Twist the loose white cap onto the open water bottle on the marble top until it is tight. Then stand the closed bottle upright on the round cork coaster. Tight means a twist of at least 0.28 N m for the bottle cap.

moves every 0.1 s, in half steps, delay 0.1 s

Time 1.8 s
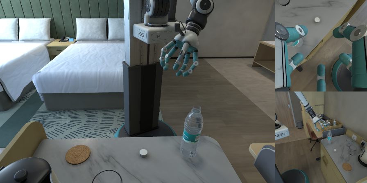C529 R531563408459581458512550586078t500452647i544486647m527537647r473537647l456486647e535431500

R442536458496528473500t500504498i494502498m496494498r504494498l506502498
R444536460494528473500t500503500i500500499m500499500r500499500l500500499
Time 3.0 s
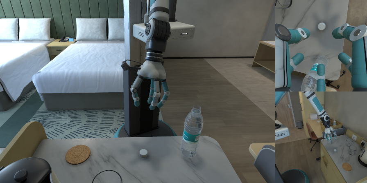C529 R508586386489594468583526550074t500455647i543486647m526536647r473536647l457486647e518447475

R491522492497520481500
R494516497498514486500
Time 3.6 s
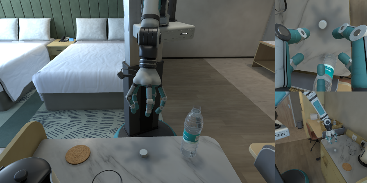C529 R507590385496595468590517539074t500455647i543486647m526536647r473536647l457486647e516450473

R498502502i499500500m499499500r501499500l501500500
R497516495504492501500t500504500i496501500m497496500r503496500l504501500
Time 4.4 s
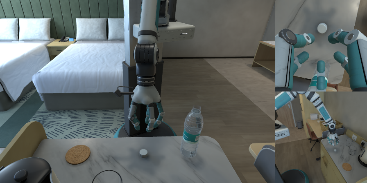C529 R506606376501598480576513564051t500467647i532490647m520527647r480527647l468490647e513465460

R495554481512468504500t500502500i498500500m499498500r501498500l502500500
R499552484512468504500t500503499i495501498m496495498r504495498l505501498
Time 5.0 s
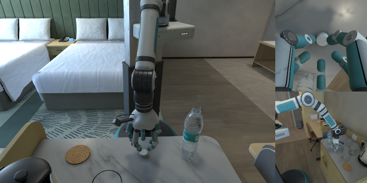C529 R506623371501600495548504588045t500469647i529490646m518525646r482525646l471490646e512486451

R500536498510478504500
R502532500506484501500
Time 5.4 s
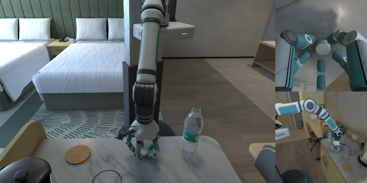C529 R506630370500600500537500593045t500469647i530490647m518525647r482525647l470490647e513495448

hold
R499500504500500500500
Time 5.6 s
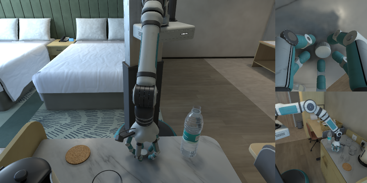C529 R505631370500600500537500593045t500469647i530490647m518525647r482525647l470490647e513496448

hold
hold
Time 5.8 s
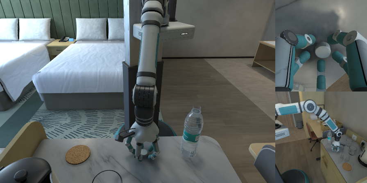C529 R505631370500600500537500593045t500469647i530490647m518525647r482525647l470490647e513496448

R501502506t500502500i498501500m499499500r501499500l502501500
R501506506t500505500i495502500m497496500r503496500l505502500
R501506506t500505500i495502500l505502500
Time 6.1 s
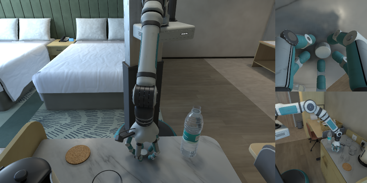C529 R505631370500600500537500593044t500470647i529491647m518525647r482525647l471491647e513496448

R501504506t500505500i494502500m497496500r503496500l506502500
Rt500505500i494501500m497496500r503496500l506501500
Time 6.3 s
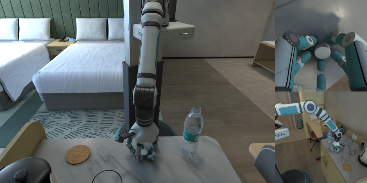C529 R506632371500600501537500593037t500474647i526492647m516522647r484522647l474492647e513496448

Rt500505500i494501500m497496500r503496500l506501500
Rt500505500i494502500m497496500r503496500l506502500
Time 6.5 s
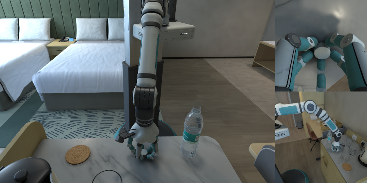C529 R506632371500600500537500593032t500477647i522493647m514520647r486520647l478493647e513496448

Rt500505500i494502500m497495500r503495500l506502500
Rt500503499i495502498m497496498r503496498l505502498
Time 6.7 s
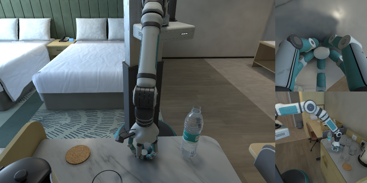C529 R506632371500600500537500593028t500479647i520493648m513519647r487518647l480493648e513496448

Rt500507496i489504493m493490494r507490494l511504493
Rt500512492i482506488m489485489r511485489l518506488
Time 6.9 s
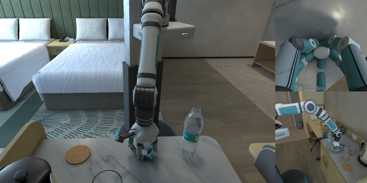C529 R506632371500600500537500593027t500479647i520493648m513518648r487518648l480493648e513496448

R499498504t500513492i481506488m489484489r511485489l518506488
R499484504l517506490
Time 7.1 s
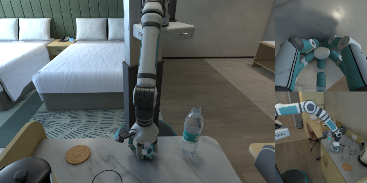C529 R506632371500600500537500593025t500480646i519494647m512517647r488517646l481493646e513496448

R499466504498498500500t500511494
R499444504498496500500i482506490m489485490
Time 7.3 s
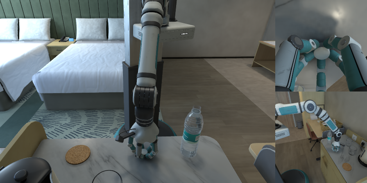C529 R506630371500600500537500593025t500481646i519494647m512517647r488517646l481493646e513493449

R501426504498494500500
R503410505498494502500
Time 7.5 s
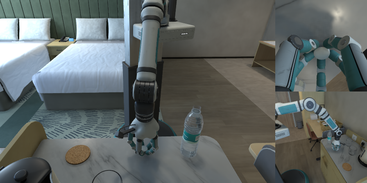C529 R506623371500600499536501593025t500480646i519493647m512517646r488517646l481493646e513487450

R507400505495492503500
R513394506493492503500
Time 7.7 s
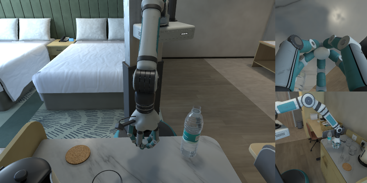C529 R506613371499600498533502594025t500480646i519493647m512517646r488517646l481493646e514478453

R519394509491492503500
R527398510489492502500
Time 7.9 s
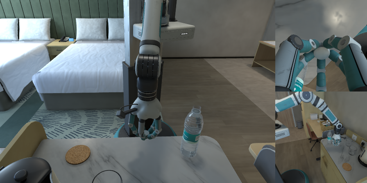C529 R508602371498600495530505595025t500480646i519493647m512517646r488517646l481493646e516469458

R537402512487490504500
R552410515485488504500
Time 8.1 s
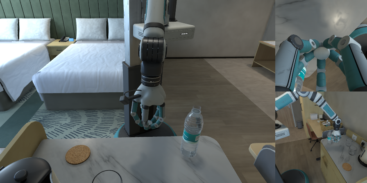C529 R511591372497599490527510596025t500480646i519493647m512517646r488517646l482493646e518460463

R566420519483486503500
R577434523481486503500
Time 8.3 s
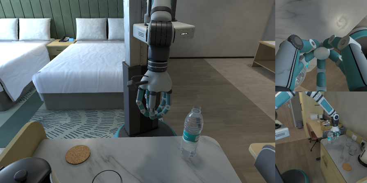C529 R517582373496599484522516596025t500480646i519493647m512517646r488517646l482493646e522452470

R585448524481488503500
R595464524483488503500
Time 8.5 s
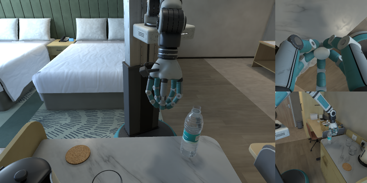C529 R525575375496597477517523596025t500480646i519493647m512517646r488517646l482493646e526446475

R597478524486488502500
R587492523488488500500
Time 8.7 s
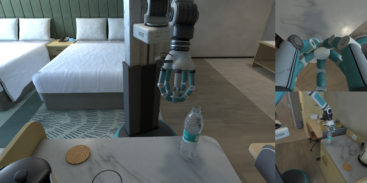C529 R536571377495596471513529595025t500480646i519493647m512517646r488517646l482493646e530443479

R574504520492488501500
R554510517494490499500m489485489r511486491l516507491
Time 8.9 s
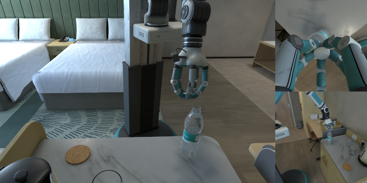C529 R545571379497594467509533594025t500480646i519493647m512517646r488517646l482493646e533442481

R537512512496492499500
R517508507
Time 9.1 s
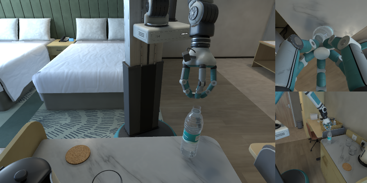C529 R551572380498594465505535593025t500480646i519493647m512517646r488517646l481493646e535442481

hold
hold
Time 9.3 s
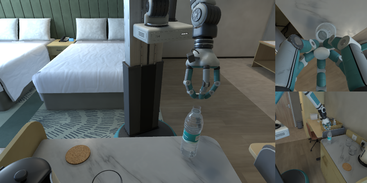C529 R553573381498593465504536593025t500480646i519493647m512517646r488517646l481494646e535442481

hold
hold
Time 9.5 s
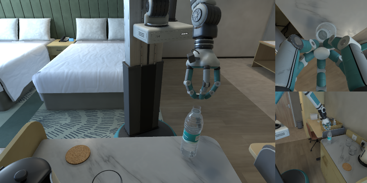C529 R552573381498593465504535593025t500480646i519493647m512517646r488517646l481494646e535442481

hold
R495500503
R495500505
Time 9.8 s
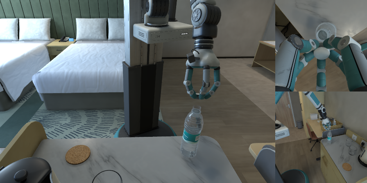C529 R552573381498594465504535593025t500480646i519493647m512517646r488517646l481494646e535442481

hold
hold
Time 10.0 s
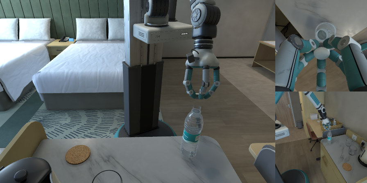C529 R552573381498594465504535593025t500480646i519493647m512517646r488517646l481494646e535442482

hold
R496500499
R493502495
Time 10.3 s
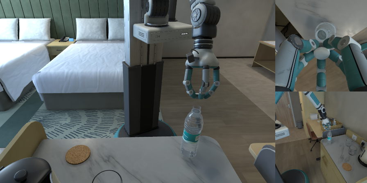C529 R552573381498594465504535593025t500480646i519493647m512517646r488517646l481494646e535442481

R491504492
R491504492
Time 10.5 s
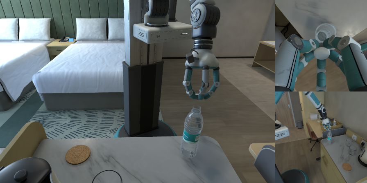C529 R551573380498594465504535593025t500480646i519493647m512517646r488517646l481494646e535443481

R493504495
R493504493
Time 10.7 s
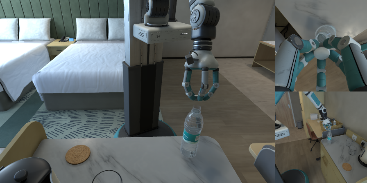C529 R551573379498594465504535593025t500480646i519493647m512517646r488517646l481494646e535444480

R493502493
R493504493
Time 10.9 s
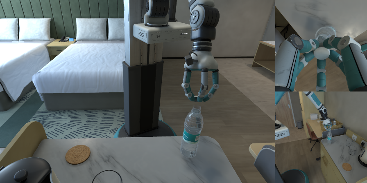C529 R550574378498594465504535593025t500480646i519493647m512517646r488517646l481494646e535444479

R494508497
R496510499
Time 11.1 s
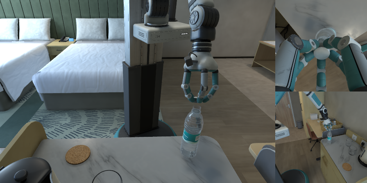C529 R550575377498594465504535593025t500480646i519493647m512517646r488517646l481494646e535445478

R498510500
R498510500
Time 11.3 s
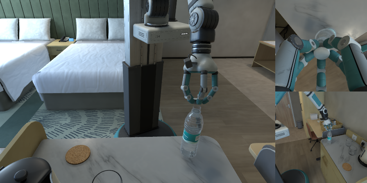C529 R550576377498594465504535593025t500480646i519493647m512517646r488517646l481494646e535445478

R498510500
R498506498
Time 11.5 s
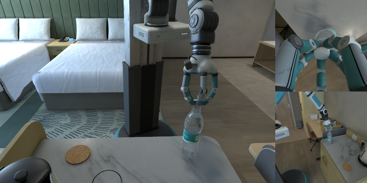C529 R550577377498594465504535593025t500480646i519493647m512517646r488517646l481494646e535446477

R499504496
R497502493i482507489
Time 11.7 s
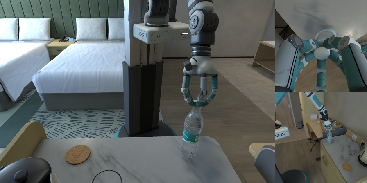C529 R550577376498594465504535593025t500480646i519493647m512517646r488517646l481494646e535447476

R497500495
R497500495504500499500
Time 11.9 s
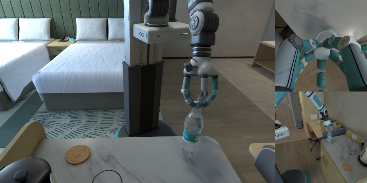C529 R550577375498594465504535593025t500481646i519494646m512517646r488517646l481494646e535447476

R499502496508500499500
R497504495518500499500
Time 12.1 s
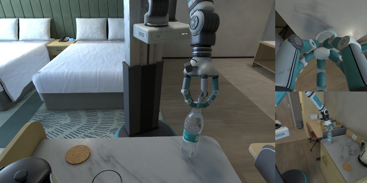C529 R550577374498595468504533594025t500481646i519494646m512517646r488517646l481494646e535448475

R497504495527500498500
R497504495529500499500
